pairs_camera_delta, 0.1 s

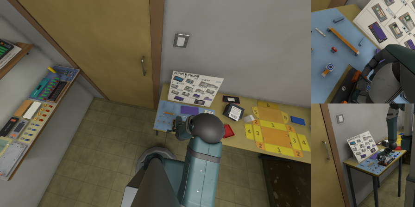R 180 166 898, 2 35 94, 23 -92 33, 4, tips 17 34 104, 18 61 108, 6 43 74. Base. Head 100 66. Camera 908, 0 -41 -91

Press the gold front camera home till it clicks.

position x=+0 y=+4 z=+7 rotation rx=-0.1 ry=-0.1 rz=+0.0 grip=+2 thumb thumb_x=+0 thumb_y=-1 thumb_z=+2 index index_x=+0 index_y=+0 index_z=+0 middle middle_x=+0 middle_y=+0 middle_z=-1 | base forward=+0 left=+0 turn_left=+0.0 | head pan=-0.2 tilt=+0.0
